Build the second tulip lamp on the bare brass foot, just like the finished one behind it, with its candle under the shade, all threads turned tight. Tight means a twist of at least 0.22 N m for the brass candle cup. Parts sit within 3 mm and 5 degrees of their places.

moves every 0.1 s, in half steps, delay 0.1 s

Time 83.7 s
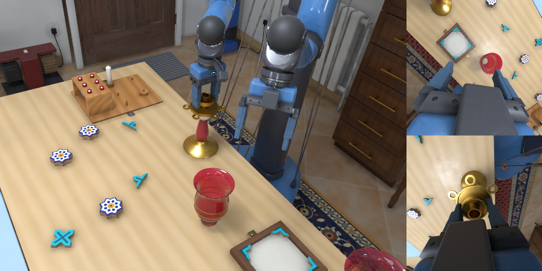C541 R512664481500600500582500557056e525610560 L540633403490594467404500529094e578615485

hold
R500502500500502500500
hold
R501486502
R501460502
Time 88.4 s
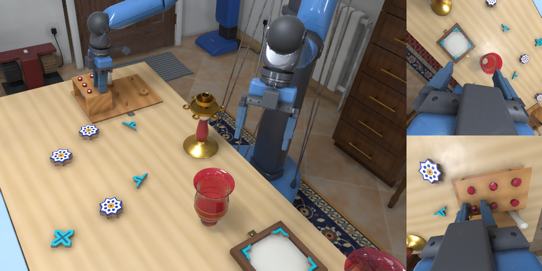C541 R423686525492599494444500583030e490604572 L540633403490594467404500529094e578615485

hold
hold
R500502500500500500497
hold
R500502500500500500497
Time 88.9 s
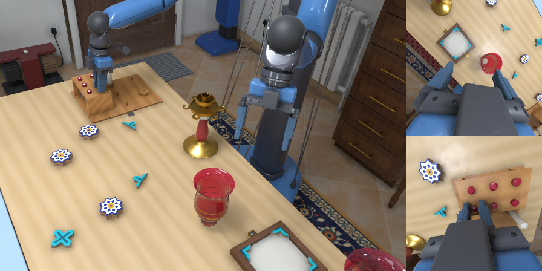C541 R423686525492599494444500583024e490604572 L540633403490594467404500529094e578615485

hold
R500502500500500500497
hold
R500502500500500500497
hold
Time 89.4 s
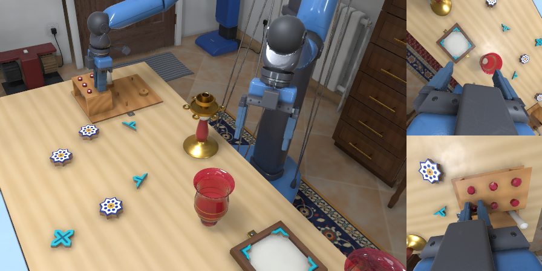C541 R423686525492599494444500583016e490604572 L540633403490594467404500529094e578615485

R500502500500500500497
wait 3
R500502500498500501497
hold
hold
R500476500
R500450500500502500500
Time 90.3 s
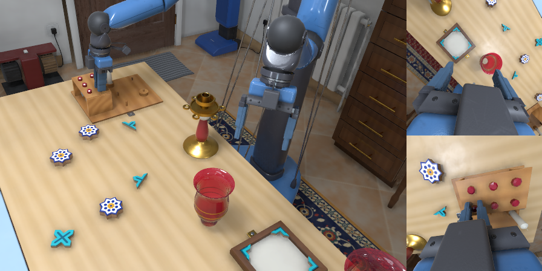C541 R423686525492599494444501583016e490604572 L540633403490594467404500529094e578615485

R500434500
R502428499
R501422498
R509424494500498500500
R538444473500492500500
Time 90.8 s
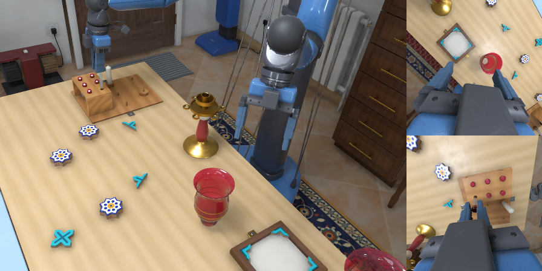C541 R423665525491599493444501583016e494607574 L540633403490594467404500529094e578615485

R568466453502486499500
R582476443502482499500
R585482440499482498500
R585484440499482498500
R586484442500482500500
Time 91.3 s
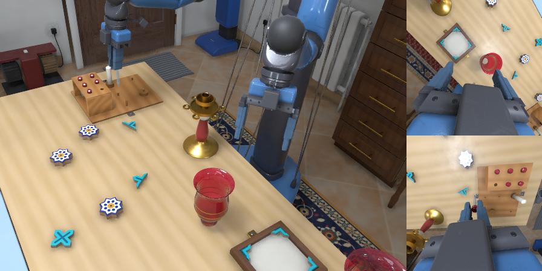C541 R443656511492599492433500574016e502610572 L540633403490594467404500529094e578615485

R584484442500482500500
R584484442499482498500
R583482440499482498500
R583482440500482500500
R583482440500482500500
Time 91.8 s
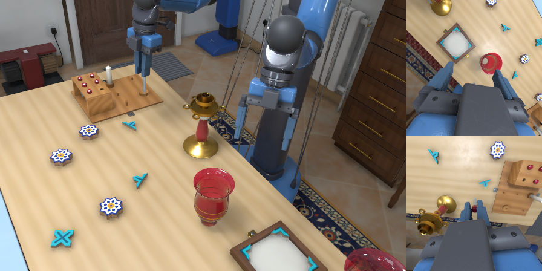C541 R466650494493599491421500561016e510610567 L540633403490594467404500529094e578615485

R584484442499482498500
R584484442499482498500
R584482442500482500500
R584482442500482500500
R582484443499484498500
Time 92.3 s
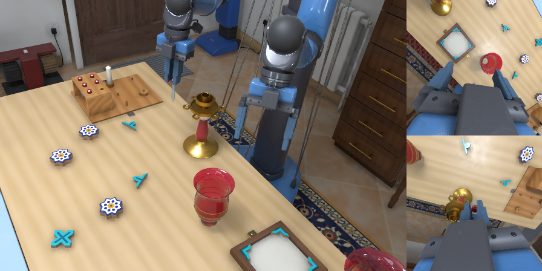C541 R490645478495599491412500547016e517607558 L540633403490594467404500529094e578615485

R573490449499486498500
R559496457500488500500
R533512477500492500500
R512524492
R502518499
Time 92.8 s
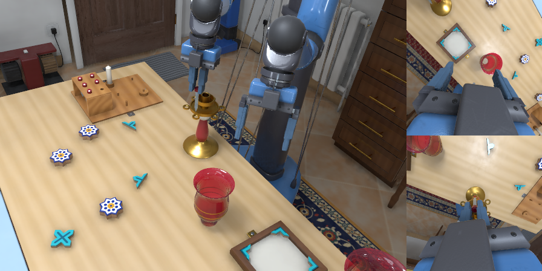C541 R505645467496599491407500537016e522603549 L540633402490594467404500529094e578615485

R499508502
hold
hold
hold
hold
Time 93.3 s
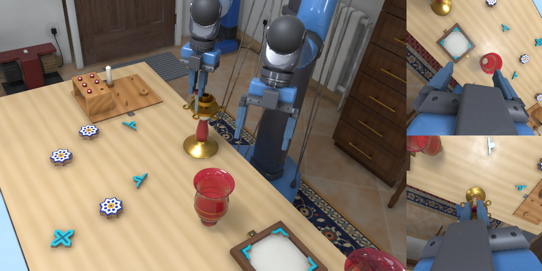C541 R505646467496599490407500537016e522603550 L540633403490594467404500529094e578615485

hold
R501514502
R503526503
R503534503501498502500
R501540502
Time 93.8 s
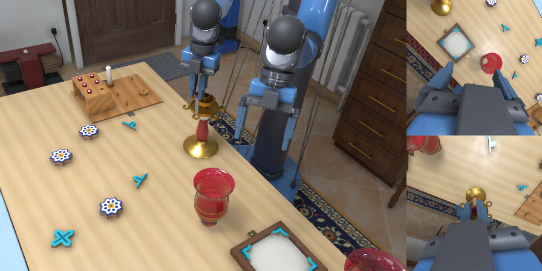C541 R505650467496599490407500537016e522604550 L540633403490594467404500529094e578615485

R500552500500500500500
R500560500
R500554500
R500542500
R500528500
